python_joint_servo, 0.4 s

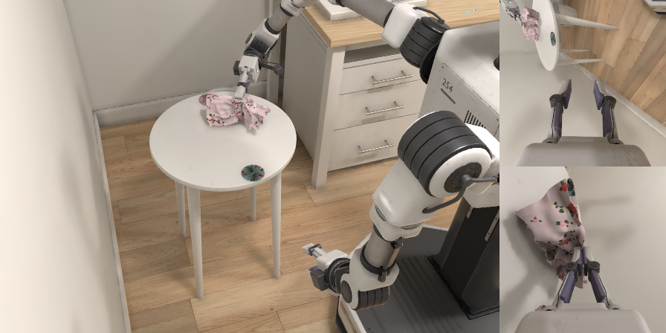R joints 114 71 71 39 -77 -52, 460 -552 714, 53 81 -27, 19 20 96, 2. L joints 123 3 117 88 -50 -78, 484 91 736, 7 -78 -62, -14 61 -78, 40. Torso joints 490. Camera 813 688 1662, -21 -69 -70, -96 29 0
right.servo_j([1.981, 1.247, 1.248, 0.681, -1.340, -0.912])
right.gripper.move(0.002)
left.servo_j([2.148, 0.051, 2.043, 1.536, -0.870, -1.354])
left.gripper.move(0.040)
torso.move(0.490)

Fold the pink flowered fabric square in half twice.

right.servo_j([2.099, 1.253, 1.352, 0.679, -1.197, -0.911])
right.gripper.move(0.001)
